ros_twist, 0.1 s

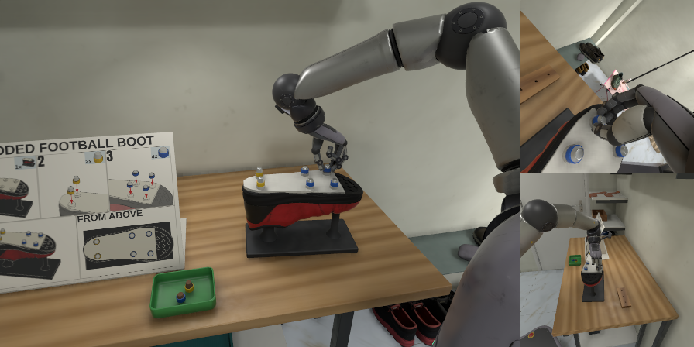R 465 -259 186, 0 0 -100, -57 -83 0, 11, tips 13 28 104, 20 52 105, 5 52 105, -8 36 47. Base. Camera 101 304 510, 64 -61 -47, -70 -72 0

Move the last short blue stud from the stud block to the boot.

twist: {linear: {x: 0.000, y: 0.000, z: 0.000}, angular: {x: 0.00, y: 0.01, z: 0.90}}
gripper: {position: 0.014}
thumb: {thumb_x: 0.004, thumb_y: -0.015, thumb_z: 0.001}
index: {index_x: -0.001, index_y: 0.022, index_z: 0.001}
middle: {middle_x: 0.000, middle_y: 0.018, middle_z: -0.002}
ring: {ring_x: 0.000, ring_y: 0.000, ring_z: 0.000}
cmd_vel: {linear: {x: 0.000, y: 0.000}, angular: {z: 0.00}}
